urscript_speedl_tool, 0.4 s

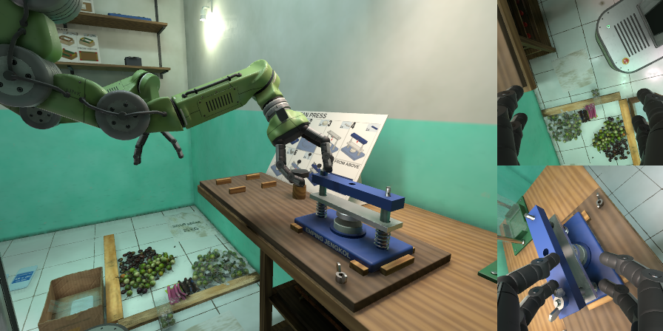R 136 149 546, 44 78 -45, -87 49 -1, 45, tips 19 -31 147, 18 30 147, -18 30 147, -18 -35 147. L -313 191 913, 13 99 -9, -97 11 -20, 126, tips 18 74 147, 18 -74 147, -18 -74 147, -18 74 147. Base. Camera 304, 0 23 97, 100 0 0

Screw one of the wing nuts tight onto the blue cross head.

speedl(in_tool([-0.016, -0.022, -0.005, -0.27, -0.23, 0.07]), a=5) # right
rq_move(192) # right
set_thumb([0.000, 0.023, 0.000]) # right
set_index([0.000, -0.018, 0.000]) # right
set_middle([0.000, -0.016, 0.001]) # right
set_ring([0.000, -0.012, 0.000]) # right
speedl(in_tool([0.000, 0.001, 0.000, 0.00, 0.00, 0.00]), a=5) # left
rq_move(0) # left
set_thumb([0.000, 0.000, 0.000]) # left
set_index([0.000, 0.000, 0.000]) # left
set_middle([0.000, 0.000, 0.000]) # left
set_ring([0.000, 0.000, 0.000]) # left
set_base([0.000, 0.000, 0.000])
